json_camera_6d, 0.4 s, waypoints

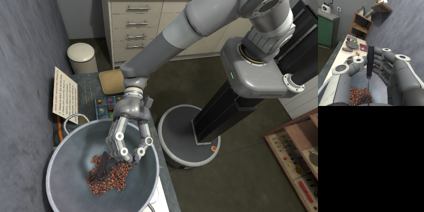R -84 142 500, -1 94 -35, -83 -20 -52, 10, tips 0 -19 176, 30 14 177, 0 14 177, -30 13 177. Base. Camera 950, 18 -48 -86
{"arm": {"position": [-0.084, 0.142, 0.500], "rotation": [0.561, -0.285, -0.777, -0.827, -0.203, -0.523], "gripper": 0.010, "thumb": [0.000, -0.019, 0.176], "index": [0.030, 0.014, 0.177], "middle": [0.000, 0.014, 0.177], "ring": [-0.030, 0.013, 0.177]}, "base": [0.000, 0.000, 0.000]}

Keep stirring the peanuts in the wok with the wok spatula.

{"arm": {"position": [-0.096, 0.142, 0.491], "rotation": [0.629, -0.442, -0.639, -0.777, -0.327, -0.538], "gripper": 0.000, "thumb": [0.000, 0.008, 0.163], "index": [0.030, 0.000, 0.171], "middle": [0.000, -0.006, 0.167], "ring": [-0.030, 0.000, 0.172]}, "base": [0.000, 0.000, 0.000]}
